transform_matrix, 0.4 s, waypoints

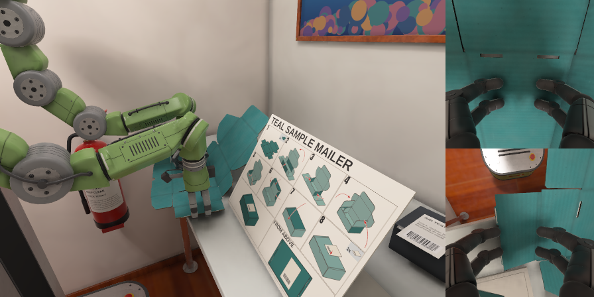R 455 -105 23, 2 15 -99, 14 98 15, 53, tips 18 -36 133, 18 33 132, -18 33 132, -18 -36 133. L 498 181 2, 0 0 -100, 99 -15 0, 48, tips 18 32 132, 18 -32 131, -18 -32 131, -18 32 132. Base. Camera 338 -719 490, 28 86 -42, 94 -34 -7
right matrix: -0.990 0.140 0.020 0.455 0.141 0.979 0.145 -0.105 0.001 0.147 -0.989 0.023; gripper: 0.053; thumb: 0.018 -0.036 0.133; index: 0.018 0.033 0.132; middle: -0.018 0.033 0.132; ring: -0.018 -0.036 0.133
left matrix: 0.147 0.989 0.004 0.498 0.989 -0.147 0.003 0.181 0.004 0.004 -1.000 0.002; gripper: 0.048; thumb: 0.018 0.032 0.132; index: 0.018 -0.032 0.131; middle: -0.018 -0.032 0.131; ring: -0.018 0.032 0.132
base: 0.000 0.000 0.000

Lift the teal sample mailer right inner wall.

right matrix: -0.990 0.140 -0.018 0.460 0.141 0.987 -0.077 -0.084 0.007 -0.079 -0.997 0.043; gripper: 0.038; thumb: 0.018 -0.026 0.129; index: 0.018 0.033 0.131; ring: -0.018 -0.027 0.130
left matrix: 0.146 0.989 -0.003 0.495 0.989 -0.146 0.000 0.180 0.000 -0.003 -1.000 -0.012; gripper: 0.053; thumb: 0.018 0.034 0.132; index: 0.018 -0.035 0.134; middle: -0.018 -0.035 0.134; ring: -0.018 0.036 0.133
